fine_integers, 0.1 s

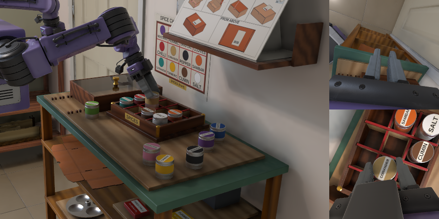R 589 -162 954, 29 -47 -84, -85 -53 0, 49. L 479 395 1003, 19 7 -98, 98 8 20, 18. Base. Camera -349 -1414 1466, 59 73 -35, 79 -61 5
58923,-16190,95373,24190,-13483,7180,4925,47900,39519,100348,20436,22403,2819,1798,0,0,0

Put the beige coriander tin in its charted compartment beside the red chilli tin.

58935,-16180,92859,24222,-13452,7185,4018,47895,39502,100366,20437,22404,2822,1799,-3,0,5
